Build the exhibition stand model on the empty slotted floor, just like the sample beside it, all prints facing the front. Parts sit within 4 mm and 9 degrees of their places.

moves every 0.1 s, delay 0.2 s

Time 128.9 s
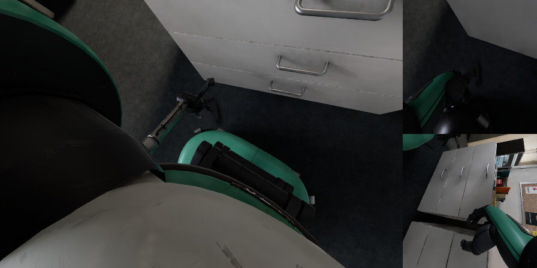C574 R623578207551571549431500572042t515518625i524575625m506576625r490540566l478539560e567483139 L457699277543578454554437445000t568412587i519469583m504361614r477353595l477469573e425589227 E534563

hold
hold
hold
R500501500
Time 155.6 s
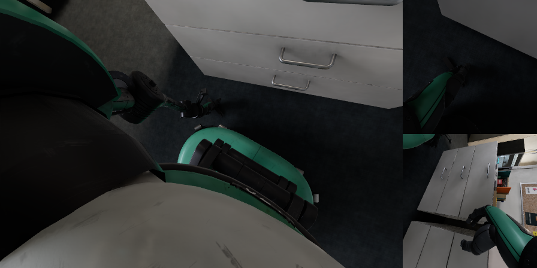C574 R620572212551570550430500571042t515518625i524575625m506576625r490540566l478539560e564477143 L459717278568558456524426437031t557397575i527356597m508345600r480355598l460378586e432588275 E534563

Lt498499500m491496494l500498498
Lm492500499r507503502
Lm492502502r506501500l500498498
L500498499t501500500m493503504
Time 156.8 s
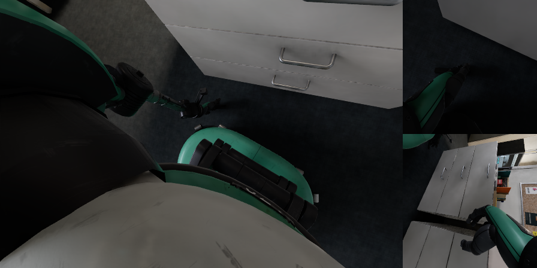C574 R620572212551570550430500571042t515518625i524575625m506576625r490540566l478539560e564477143 L459713278568558456524426438031t556396574i527356597m501345599r486357600l460376585e425584280 E534563

L500489500m503501501r497499499
L501491500m504499499r497501501
Lm503498498
hold
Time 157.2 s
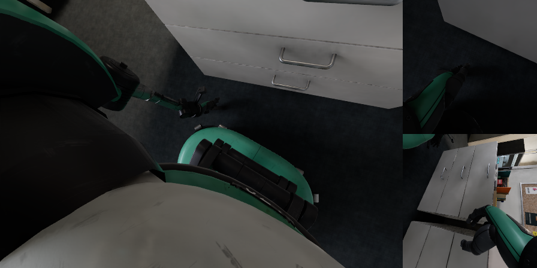C574 R620572212551570550430500571042t515518625i524575625m506576625r490540566l478539560e564477143 L458709278568558456524425438029t556396574i527356597m503348603r483355598l460376585e418581282 E534563

L500500500r500501500
hold
Lr500501500
Li498509509r501499499l502505505
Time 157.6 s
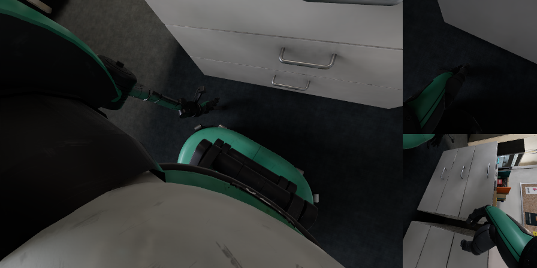C574 R620572212551570550430500571042t515518625i524575625m506576625r490540566l478539560e564477143 L458709278569558456524425438030t556396574i527356597m504347602r483359602l460376585e418581282 E534563

Li497508509r502506506l504509510
Li496506507l505508508
Li498514511r501506505l502511509
Li500514511r501503503l497513509
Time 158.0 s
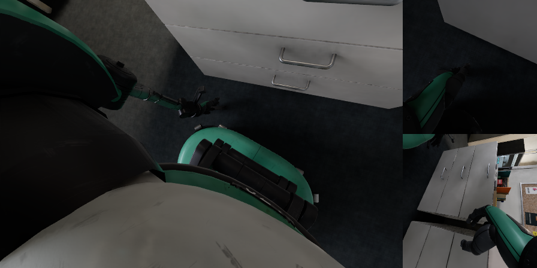C574 R620572212551570550430500571042t515518625i524575625m506576625r490540566l478539560e564477143 L458709278569558456524425438026t556396574i524363605m504347602r485364608l464385594e418581282 E534563

Li500515510r501503502l496514508
Li500516508r501505503l499514507
Li499516507r500504502l502514506
Li499517506r500505503l503514505
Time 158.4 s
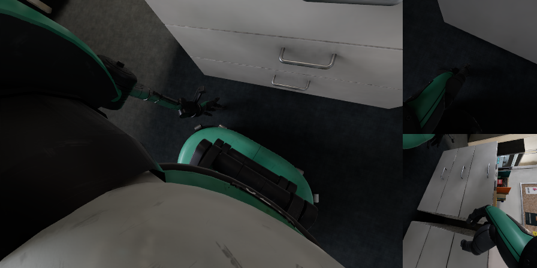C574 R620572212551570550430500571042t515518625i524575625m506576625r490540566l478539560e564477143 L458709278569558456524425438015t556397575i523386621m504347602r486370612l462401604e418581282 E534563

Li499512504r500506503l503514504
Lr500506503l502511502
Li500502500r500505502l501508501
Li500504500l501505500
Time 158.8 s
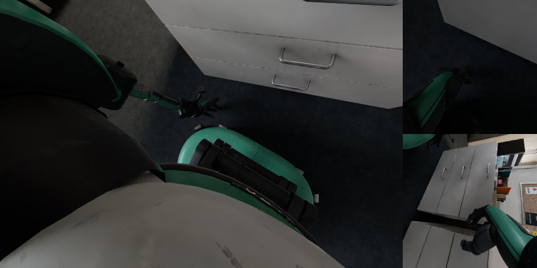C574 R620572212551570550430500571042t515518625i524575625m506576625r490540566l478539560e564477143 L458709278569558456524425438005t556397575i522405627m504347602r486377615l465418610e418581282 E534563

Li499497499r500502501l501504499
Li499486496r501511504l501503499
Li499487497
Li500491497
Li500495498
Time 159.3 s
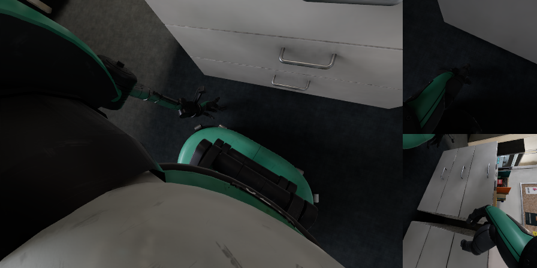C574 R620572212551570550430500571042t515518625i524575625m506576625r490540566l478539560e564477143 L458709278569558456524425438007t556397575i521403626m504347602r486382618l467424609e418581282 E534563

hold
hold
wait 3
L499502498501503502500
L497504495503507504500
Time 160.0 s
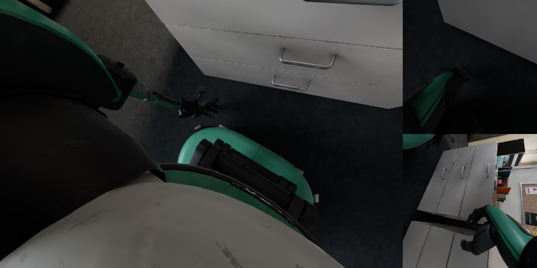C574 R620572212551570550430500571042t515518625i524575625m506576625r490540566l478539560e564477143 L458709278569558456524425438010t556397575i521396625m504347602r487390620l467425609e418581282 E534563

L496507492504511507500
L495509491505513509500
L495510492506515510500
L492510492506515510500
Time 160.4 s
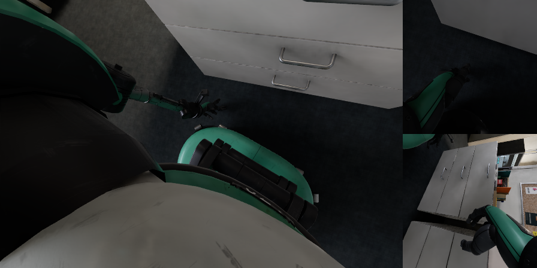C574 R620572212551570550430500571042t515518625i524575625m506576625r490540566l478539560e564477143 L457712275557565451521430431010t556397574i521396625m504347602r487390620l467425609e417582278 E534563

L489510494506515510500
L489509495506515510500
L490509497506516510500
L491508497506516511500
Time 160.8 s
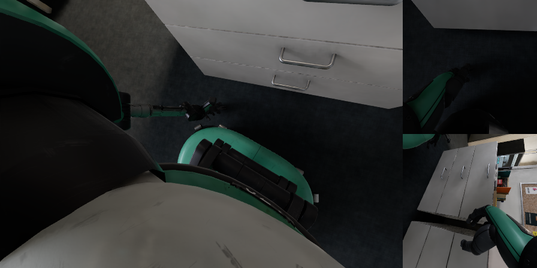C574 R620572212551570550430500571042t515518625i524575625m506576625r490540566l478539560e564477143 L453716272539575446515437424010t556397574i521396625m504347602r487390620l467425609e415584267 E534563

L491507498507516511500
L491506499506515510500
L493505500505513508500
L495503501504510507500
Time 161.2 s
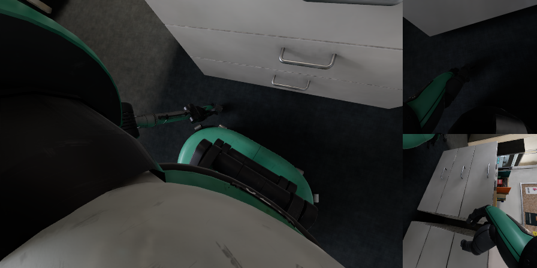C574 R620572212551570550430500571042t515518625i524575625m506576625r490540566l478539560e564477143 L448719271513584447505446416010t556397574i521395625m504347602r487390620l467425609e418587258 E534563

L497501500503506504500
L499500500
hold
hold
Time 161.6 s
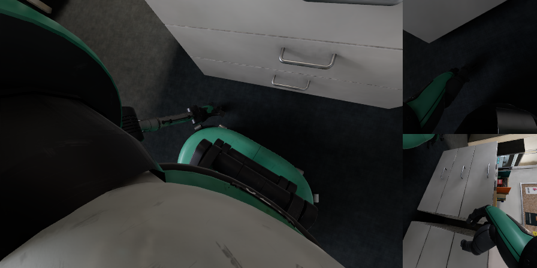C574 R620572212551570550430500571042t515518625i524575625m506576625r490540566l478539560e564477143 L446720271503586449500449414010t556397574i521395625m504347602r487390620l467425609e420587256 E534563

hold
L500500500
L500502500
L501504500
L501505500
L500505499
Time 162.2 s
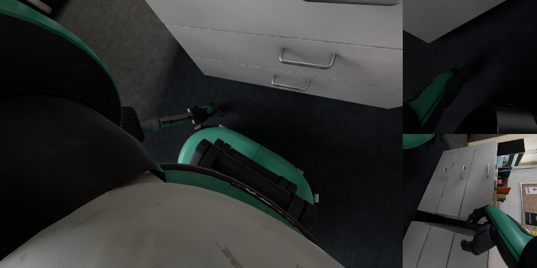C574 R620572212551570550430500571042t515518625i524575625m506576625r490540566l478539560e564477143 L446721271503586449500449414010t556397574i521395625m504347602r487390620l467425609e420588256 E534563

L500504500
L500504500
L500504500
L500503500
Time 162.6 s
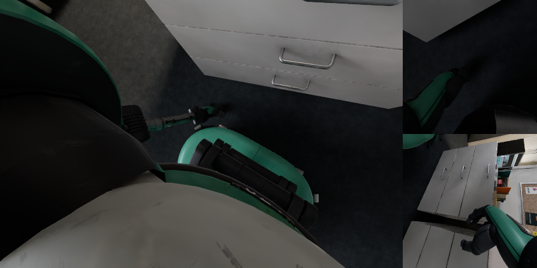C574 R620572212551570550430500571042t515518625i524575625m506576625r490540566l478539560e564477143 L446723271503586449500449414010t556397574i521395624m504347602r487390620l467425609e424589257 E534563

L501502500
L500502500
hold
L499501500
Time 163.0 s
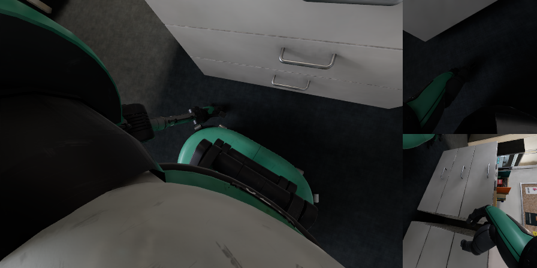C574 R620572212551570550430500571042t515518625i524575625m506576625r490540566l478539560e564477143 L446724271503586449500449414010t556397574i521395624m504347602r487390620l467425609e427589258 E534563

L500501500
hold
L500501500
hold
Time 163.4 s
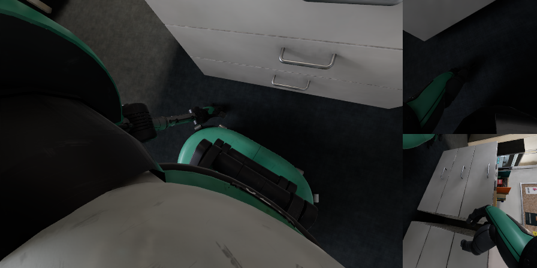C574 R620572212551570550430500571042t515518625i524575625m506576625r490540566l478539560e564477143 L446725271503586449500449414010t556397574i521395624m504347602r487390620l467425609e428590258 E534563

L500501500
hold
hold
L500500500
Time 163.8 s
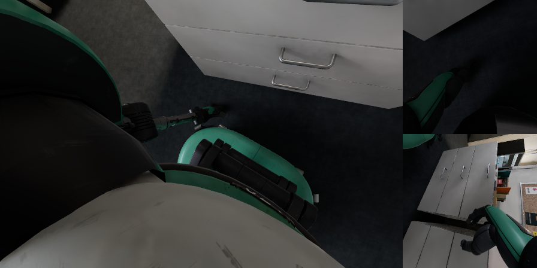C574 R620572212551570550430500571042t515518625i524575625m506576625r490540566l478539560e564477143 L446725271503586450500449414010t556397574i521395624m504347602r487390620l467425609e428590258 E534563

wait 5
L500501500
hold
hold
hold
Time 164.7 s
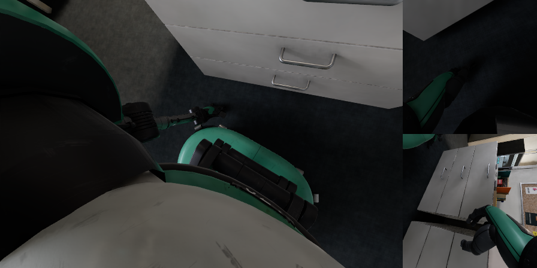C574 R620572212551570550430500571042t515518625i524575625m506576625r490540566l478539560e564477143 L446725271503586450500450414010t556397574i521395624m504347602r487390620l467425609e430590259 E534563

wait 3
L500501500
hold
L500500500
hold
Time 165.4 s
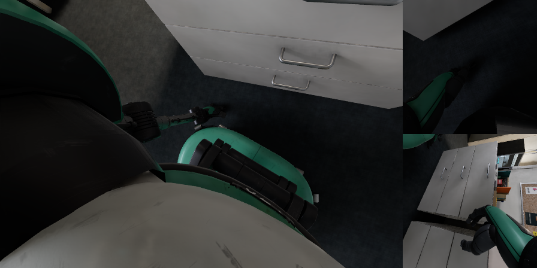C574 R620572212551570550430500571042t515518625i524575625m506576625r490540566l478539560e564477143 L446726271503586450500450414011t556397574i521395624m504347602r487390620l467425609e430590259 E534563

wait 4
Li501495498r500496499
Li502493497r499486494
Li502493497
Li501493497r499490495
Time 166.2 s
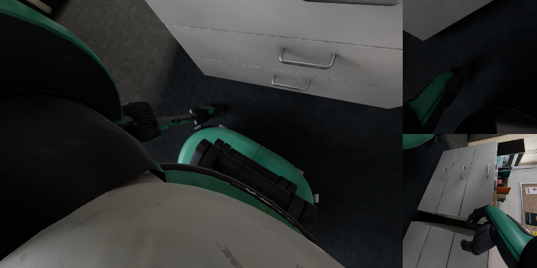C574 R620572212551570550430500571042t515518625i524575625m506576625r490540566l478539560e564477143 L446726271503586450500450414011t556397574i521394624m504347602r487388620l467425609e430590259 E534563

Li500493497
Li500492496
Li500492496r500497499
Li501492495r500497498
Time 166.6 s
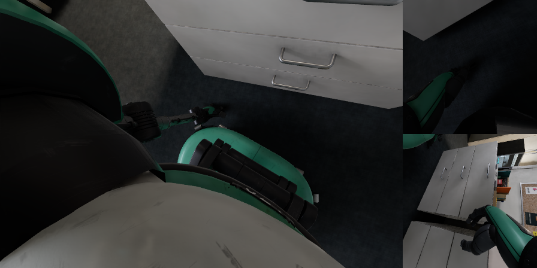C574 R620572212551570550430500571042t515518625i524575625m506576625r490540566l478539560e564477143 L446726271503586450500450414015t556397574i522387621m504347602r485376614l467425609e430590259 E534563

Li501492496r500497498
Li501494496
Lr501499499
Li500494496r501500500
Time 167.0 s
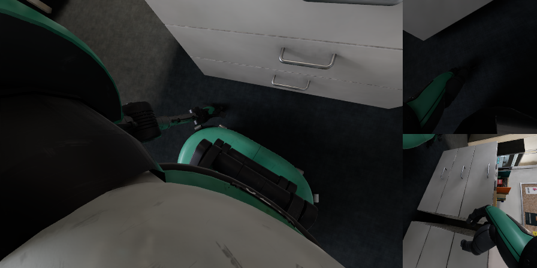C574 R620572212551570550430500571042t515518625i524575625m506576625r490540566l478539560e564477143 L446726271503586450500450414019t556396574i523379617m504346601r485374613l467425609e430590259 E534563

Li500493495r501501501
Li499493496r500501501
Li499496497
Li498501501r499501500
